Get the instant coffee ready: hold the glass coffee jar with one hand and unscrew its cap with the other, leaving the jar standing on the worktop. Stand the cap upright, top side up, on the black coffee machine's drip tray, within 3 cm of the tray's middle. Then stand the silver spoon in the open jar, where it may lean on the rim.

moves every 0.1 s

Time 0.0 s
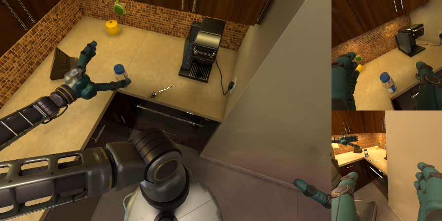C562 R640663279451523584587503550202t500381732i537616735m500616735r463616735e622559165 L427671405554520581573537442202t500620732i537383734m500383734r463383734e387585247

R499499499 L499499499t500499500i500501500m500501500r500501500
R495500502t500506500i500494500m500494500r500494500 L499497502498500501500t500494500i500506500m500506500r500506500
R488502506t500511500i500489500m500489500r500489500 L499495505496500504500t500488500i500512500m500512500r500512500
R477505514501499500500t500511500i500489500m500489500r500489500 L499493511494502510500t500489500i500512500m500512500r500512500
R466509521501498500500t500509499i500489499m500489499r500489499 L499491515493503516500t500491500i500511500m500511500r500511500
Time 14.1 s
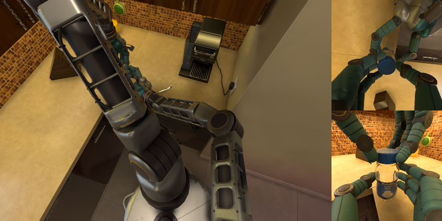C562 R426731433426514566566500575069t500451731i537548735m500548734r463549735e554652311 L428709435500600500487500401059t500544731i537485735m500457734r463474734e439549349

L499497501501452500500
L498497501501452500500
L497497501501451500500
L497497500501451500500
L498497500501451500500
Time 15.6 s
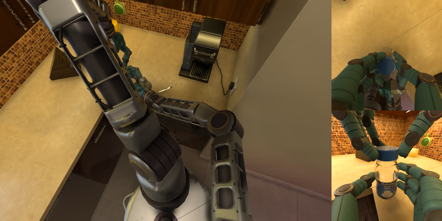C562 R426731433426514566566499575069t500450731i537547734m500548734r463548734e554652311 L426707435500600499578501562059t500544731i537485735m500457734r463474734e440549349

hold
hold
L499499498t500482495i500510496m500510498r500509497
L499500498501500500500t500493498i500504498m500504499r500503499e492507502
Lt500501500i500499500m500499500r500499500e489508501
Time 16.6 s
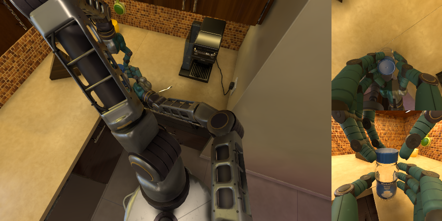C562 R426731433426514566567499575069t500450732i537547734m500547734r463548734e554652311 L426708435499600499584501555070t500549731i537480735m500452734r463467734e434551347

L500498498500529500500t500515500i500474499m500486500r500481500e466519492
L500497499500536499500t500510500i500474499m500490500r500480500
L500497499500540499500t500504500i500477500m500496500r500489500
L501497499500540499500t500499500i500487500m500501500
L501498498500540500500t500497500m500503500
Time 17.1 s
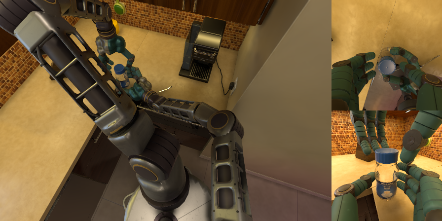C562 R426731433426514566566499575069t500450732i537547734m500547734r463548734e554652311 L427707435499600500600501491090t500560731i537448734m500441734r463447734e423556343

L501498498500539500500t500496500m500504500
L501497499502537499500m500505500
L501496499505533498500
L500495497512527496500e489494477
L501495496518521494500e495483468
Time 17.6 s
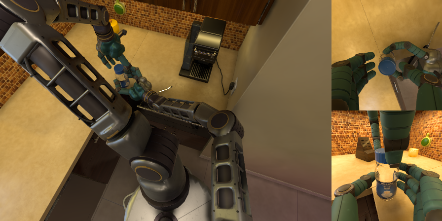C562 R427731432426514566566499575069t500450732i537547734m500547734r463548734e555652311 L428707436504599511577504436082t500557731i537447734m500446734r463447734e416557335

L501494495522517492500e491485462
L501495496523514491500e476499458
L498496495523510490500e462515454
L496498495521506488500e450531450
L495499494519503488500e446543449
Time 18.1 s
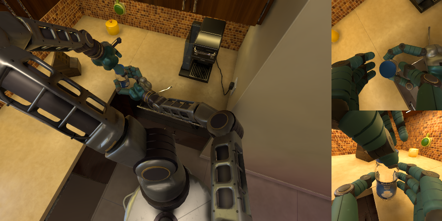C562 R427731433426514566566499575069t500450732i537547734m500547734r463548734e554652311 L429705436523586545563522426082t500556731i537447734m500447734r463447734e406556313

L495500494517501489500e448549451
L496500494516499490500e453553453
L498501495515499490500e456559454
L498502495514499490500e460564455
L497502495513499490500e464569456
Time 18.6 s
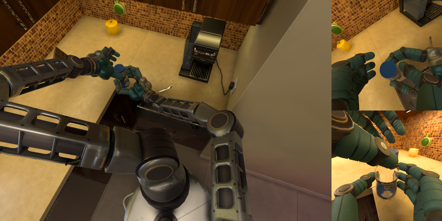C562 R427731433426514566566499575069t500450732i537547734m500547734r463548734e555652311 L428705435535567565567531432082t500556731i537447734m500447734r463447734e385579289

L497502495513500491500e469572457
L498502495513500491500e474575458
L499502495513499492500e480578459
L499502496513499492500e486579461
L500501497509500494500e492558474
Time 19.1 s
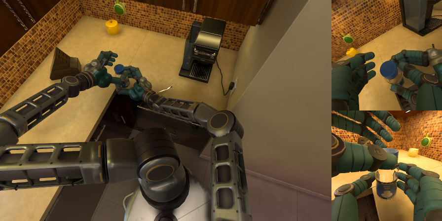C562 R427731433426514566567499575069t500450732i537547734m500547734r463548734e555652312 L427705433542547578571537440082t500556731i537447734m500447734r463447734e374613267

L500500498504500496500
hold
hold
L501499500
hold
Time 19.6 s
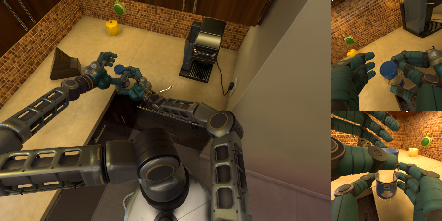C562 R427732433426514566567499575069t500450732i537547734m500547734r463548734e554653312 L427706433543544579572536441082t500556731i537447734m500447734r463447734e373621264

hold
L502499500
hold
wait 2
L502498498i500501500r500501500
L503498498t500494500i500506500m500506500r500506500
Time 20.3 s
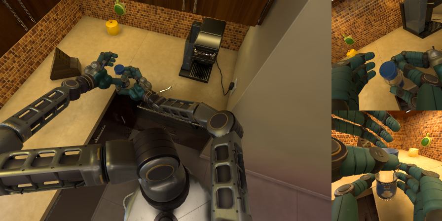C562 R427732433426514566567499575069t500450732i537547734m500547734r463548734e554653312 L428706434543544579572536441082t500556731i537447734m500447734r463447734e373621265

L503498498t500489500i500512500m500512500r500512500
L503499499t500489500i500511500m500512500r500512500
L502499499t500489500i500511500m500512500r500511500
Lt500496500i500504500m500505500r500504500
Lt500496500i500504500m500504500r500500501
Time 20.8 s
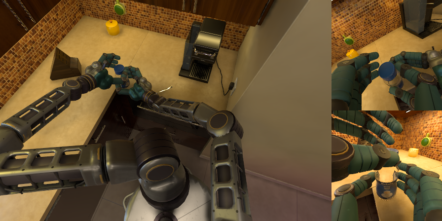C562 R427732433426514566567499575069t500450732i537547734m500547734r463548734e554653312 L429706434543544579572536441053t500543732i537462734m500462734r463460735e373621265

Lt500501500i500499500m500499500r500501500
Lt500492498i500503499m500503499r500505499
Lt500485496i500507498m500507498r500509497
Lt500480494i500510498m500510498r500511497
Lt500483495
Lt500486496r500514497
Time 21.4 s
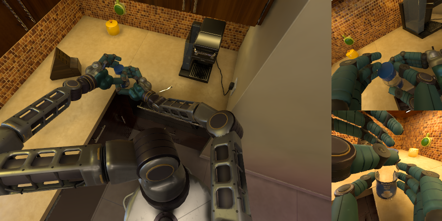C562 R426732433426514566567499575069t500450732i537547734m500547734r463548734e554653312 L429706433543544579572536441038t500538730i537471732m500471732r463459735e373621265

Lt500489498i500501500m500501500r500512498
Lt500492499i500498501m500499501r500511499
Lt500495499i500497501m500497501r500510498
Lt500498499i500496501m500496501r500508498
Lt500499500i500496501m500496501r500507498
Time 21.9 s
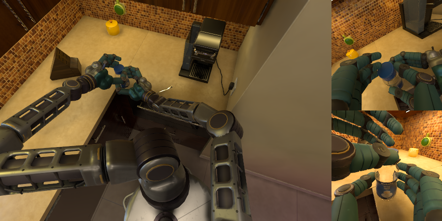C562 R426732433426514566567499575069t500450732i537547734m500547734r463548734e554653312 L429706433543544579572536441041t500539731i537470733m500470733r463460735e373621265

L500497499t500499500i500496501m500496501r500506499
L501493499
L501487499i500499500m500499500r500506499
L501479499t500497499
L501475499
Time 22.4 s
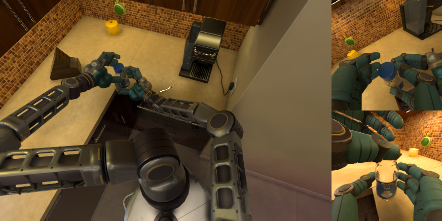C562 R427732433426514566567499575069t500450732i537547734m500547734r463548734e554653312 L429702433543544579572536441046t500541732i537466734m500467734r463460735e374617264

L501476499t500496499
L500481500i500501500m500501500r500507498
L500489499t500495499
hold
Lr500506499
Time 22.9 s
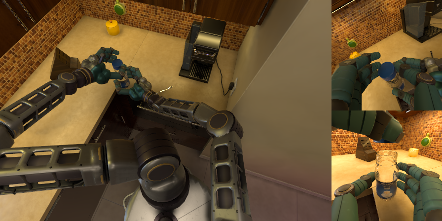C562 R427732433426514566566499575069t500450732i537547734m500547734r463548734e554653312 L429695433543545578572536440045t500541732i537467734m500467734r463461735e375611264

L500498500
hold
L500498499501500500500t500496499r500506499
Rt500511498i500494499m500494499r500494499 L501498500t500497499i500499500m500499500
R500500497t500501500i500499500m500499500r500499500 L502496502
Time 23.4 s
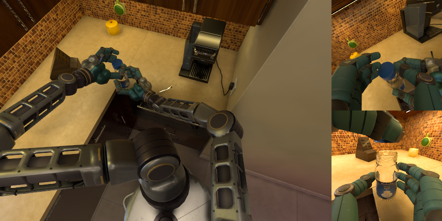C562 R427732433426514566567499575070t500449732i537547734m500547734r463548734e554653312 L429695434543544579572537441045t500540732i537467734m500467734r463460735e375612263

R501499497t500499500i500501500m500501500r500501500 L504494507
R501498497t500499500i500502500m500502500r500501500 L506492512
Rt500498500i500502500m500502500r500502500 L507490515t500496499
R501497497t500498500i500503500m500502500r500503500 L507489516i500501500m500501500r500507498
R503496496t500491500i500510500m500508500r500509500 L509489515t500495499
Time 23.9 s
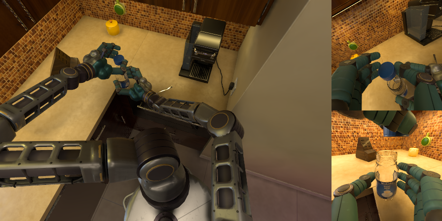C562 R427732432426514566567500575075t500446732i537550735m500550734r463551734e555652311 L432691440543544579572536441046t500541732i537466734m500467734r463461735e375609270

R507496493t500487500i500514500m500513500r500514500 L511490515
R514496487t500487500i500513500m500513500r500512500 L515491515
R521495480t500492500 L523492515
R528492475 L531494514t500496499r500506499
R532489470 L537495514
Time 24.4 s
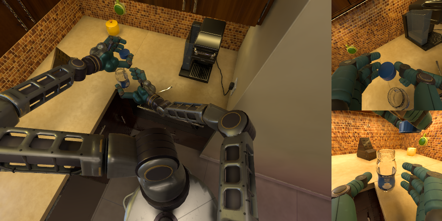C562 R435730425427514567567500574103t500433732i537565735m500564734r463565734e566648309 L441688448543544579572536440045t500541732i537467734m500467734r463461735e375604281

R536484467 L539496513i500499500r500505499
R538480464e545479485 L540496513m500499500
R539479462e546479482 L541499510t500497499
R540482461e543481481 L542503507500499500500r500506498
R540486461500499501500e542486479 L544508502500498500500
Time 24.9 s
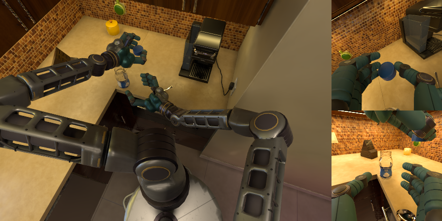C562 R455722407428515567568499573104t500432732i537565735m500565734r463565734e588635302 L461688455543544579572536441046t500541732i537466734m500467734r463461735e377599298

R541492460500500501500 L546513498500498500500t500495499i500501500m500501500e506504537
R541494460501500501500 L547515496500498500500t500494499r500507499e506508539
R541498459501500501500 L547517494499498500500t500493499i500502500m500502500e508510541
R541497459501501501500 L548517493499498500500t500494499i500501500m500501500e510511544
R541498459500501501500 L548518491499497501500t500496499r500507498
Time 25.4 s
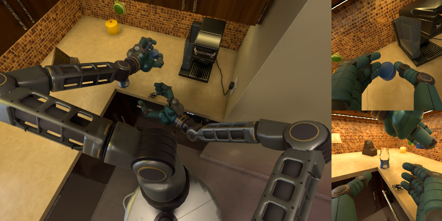C562 R477720387430515570571500571104t500432732i537565735m500565734r463565734e609628289 L485696454539544581575536444043t500539732i537468734m500468734r463460735e380602317

R541497460501501501500 L546519490500497501500t500498499i500499500m500499500r500506498
R542499459501501501500 L545520488499497500500t500499499m500498500
R542499459501501501500 L544521486499496500500i500498500r500505499
R542497459501501501500e533498463 L545520484499496500500t500497499r500506499
R542498459500501501500 L545521484499496500500t500494499i500501500m500501500r500507499
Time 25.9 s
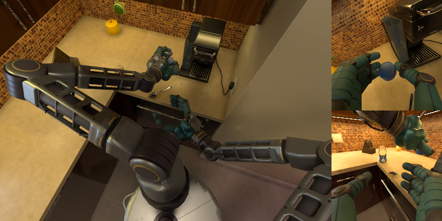C562 R499719367434515573574499567104t500432732i537565735m500565734r463565734e625624272 L508707449534543584578537450047t500541731i537466734m500466734r463461735e387616341

R542499459500501501500 L545521484499496500500t500492499i500503500m500503500r500508499
R542498459501501501500 L545521485499496501500t500492498r500508498
R542498459501501501500 L545521485499496501500r500508498
R542498459500502501500 L545520485499496500500t500496499i500499500m500499500r500507498
R542499459500502501500 L544517485499495500500t500498499
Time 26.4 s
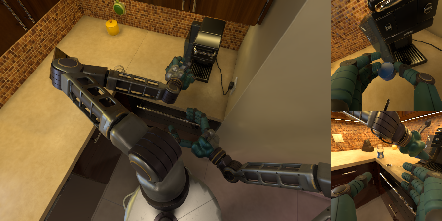C562 R521719347437515576577500564104t500432732i537565735m500565734r463565734e638618251 L530719442528544586582536455042t500539731i537469734m500469734r463460735e402640365

R542499459501502501500 L542514485499495500500t500499500i500498500m500498500r500506498e550538542
R543498459501501501500 L541512485499496500500t500499500r500506499e559517545
R542499460501501501500 L539510487500496500500t500497500r500506499e564502546
R540498461501501500500 L536509491500496501500t500495499r500507499e567494543
R533499467500501500500 L529510499499495501500e562489536
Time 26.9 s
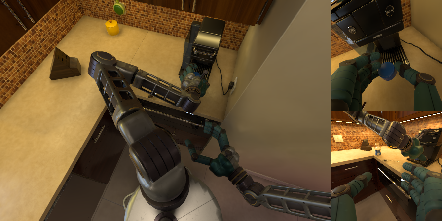C562 R543719327441514579580500560104t500432732i537565735m500565734r463565734e646612230 L550726436521543588585536462046t500541732i537467734m500467734r463461735e430649386

R524498477500501501500 L521509509499495501500r500506499e550485527
R513499487 L512509514499496500500t500496499e533490516
L506506512499498500500e515496507
L502503507e506500502
L500498502499500500500t500497499e501497501
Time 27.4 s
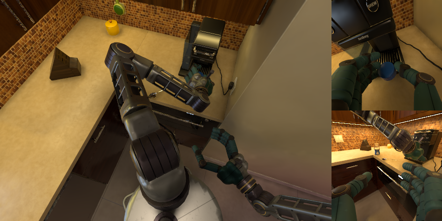C562 R550719321441514580581500559104t500432732i537565735m500565734r463565734e647609223 L556731441516543589587537466046t500541732i537467734m500467734r463461735e446647394

R499499498 Le500499500
L499497498
R500499498
L500498499t500496499
hold
L498497498
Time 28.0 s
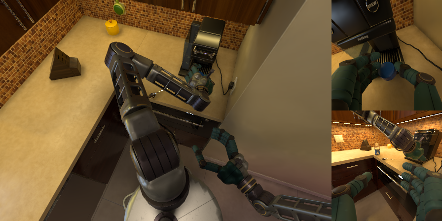C562 R550719321441514580580500559104t500432732i537565735m500565734r463565734e647609223 L556730441516544588587536466046t500541732i537467734m500467734r463461735e445646394

L498497498
hold
hold
L501499503
L502500508
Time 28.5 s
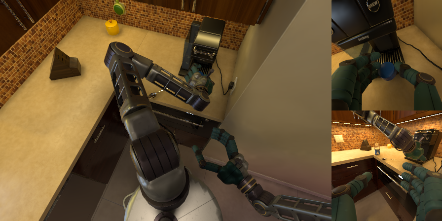C562 R550719321441514580580500559104t500432732i537565735m500565734r463565734e647609223 L556730442516544588587536466046t500541732i537467734m500467734r463461735e445646394

L503501516500499500500
L505502521
L506503524500499500500
L505503523500499500500
L504504516500499499500
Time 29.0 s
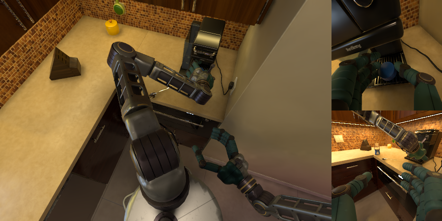C562 R550719321441514580580500559104t500432732i537565735m500565734r463565734e647609223 L558733454513544589588537469046t500541732i537467734m500467734r463461735e448646395

L502504509
L500503502
L500501499
hold
L499500499500500500500
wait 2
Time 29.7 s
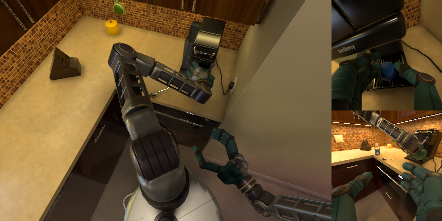C562 R550719321441514580580500559104t500432732i537565735m500565734r463565734e647609223 L559735456514544589588536469046t500541732i537467734m500467734r463461735e448648395

L499499498t500497499r500505499
L499498498t500499500r500502500
L499497499t500501500r500499500
Lt500502500i500498500m500498500r500499500
L500496499t500502500i500497500m500497500r500498500
L500496498t500503500i500497500m500497500r500498500
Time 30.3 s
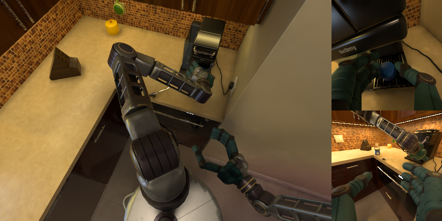C562 R550719321441514580580500559104t500432732i537565735m500565734r463565734e647609223 L559734455514544589588536469050t500543732i537465734m500465734r463458736e448647395

L499496494t500505500i500492500m500492500r500495499
L497496490t500511500i500487500m500486500r500491499
L495494481t500511500i500485501m500485501r500490500
L493491474500500500500r500493500e498496500
L488488468498500500500m500495500e494493498
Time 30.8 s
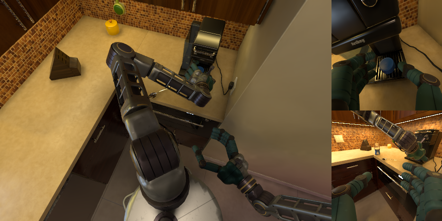C562 R550719321441514580580500559104t500432732i537565735m500565734r463565734e647609223 L557732447514544588588536468078t500555732i537448735m500449735r463448735e447647394

L481485467497499501500i500498500
L468482471495499501500
L458479479493500502500
L451477489491503502500
L450476496489505502500
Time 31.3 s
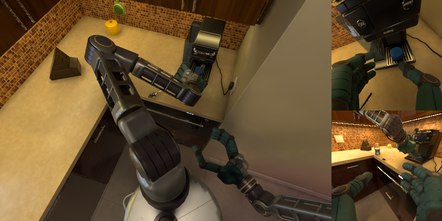C562 R550719321441514580580501560104t500432732i537565735m500565734r463565734e647609223 L538724436515555582586534462080t500556732i537447735m500447734r463447735e430632387

L451476501489507503500
L455477504489509503500
L462479505490509502500
L471483504492508501500
L481488502495505501500
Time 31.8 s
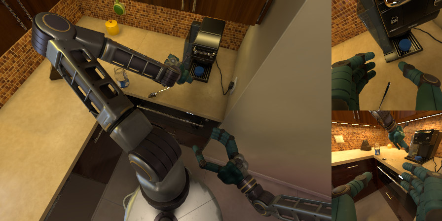C562 R550719321441514580580500560104t500432732i537565735m500565734r463565734e648609224 L520716438523569569578529445080t500556732i537447735m500447734r463447735e411593364

L491493501
hold
hold
hold
Lt500502501i500496501m500498501r500496501
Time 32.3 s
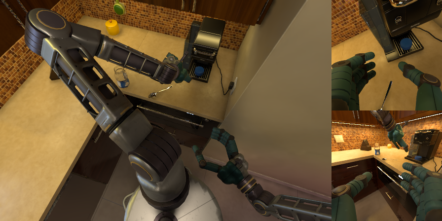C562 R550719321441514580580500560104t500432732i537565735m500565734r463565734e648609223 L519715438523570568578529444080t500556732i537447735m500447734r463447735e411589361

L499498498t500515504i500470504m500483504r500470503
L499498499t500535506i500429496m500462505r500441499
Lt500553501i500407477m500454501r500419485
Lt500548496i500435476m500457496r500430475
Lt500528495i500463477m500473495r500454475
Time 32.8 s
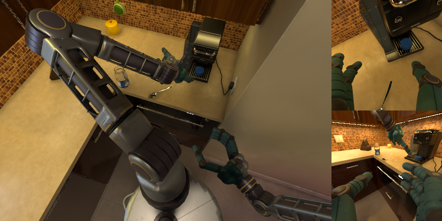C562 R550719321441514580580500559104t500432732i537565735m500565734r463565734e648609223 L519715438523569568578529445191t500610735i537349718m500391737r463353720e411589361

Lt500514496i500483486r500476482
Lt500508497r500488490
Lt500506498
Lt500502499
Lt500492500m500504500r500499500
